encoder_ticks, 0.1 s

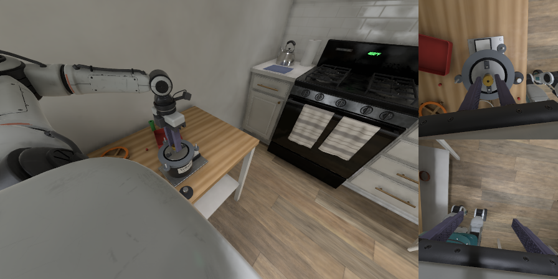R joints 139 52 -103 121 -51 97 -111, 313 -203 355, 0 0 -100, 0 -100 0, 128. L joints 28 101 -35 119 96 -80 25, 324 453 154, 1 0 -100, 5 -100 0, 35. Torso joints 366. Base. Head 45 42. Camera 129 59 562, 53 52 -67, 71 -71 0
3629,2637,876,3428,1465,3152,780,128,2367,3201,1655,3400,3138,1141,2334,35,366,0,0,2048,2558,2525

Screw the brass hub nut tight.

3628,2637,875,3429,1465,3152,780,128,2384,3194,1644,3402,3132,1132,2640,35,367,0,0,2048,2558,2525
